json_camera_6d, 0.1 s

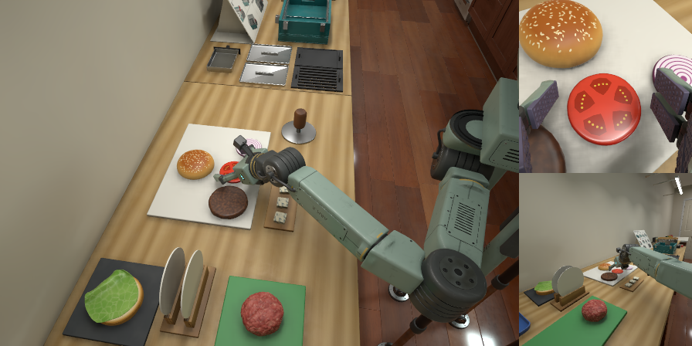R -76 -20 938, -53 -3 85, 68 -61 40, 94. Base. Camera 729, -1 -66 -75
{"arm": {"position": [-0.076, -0.020, 0.938], "rotation": [-0.507, -0.792, -0.341, 0.683, -0.610, 0.402], "gripper": 0.094}, "base": [0.000, 0.000, 0.000]}

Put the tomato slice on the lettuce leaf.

{"arm": {"position": [-0.075, -0.013, 0.946], "rotation": [-0.507, -0.792, -0.340, 0.683, -0.610, 0.402], "gripper": 0.083}, "base": [0.000, 0.000, 0.000]}
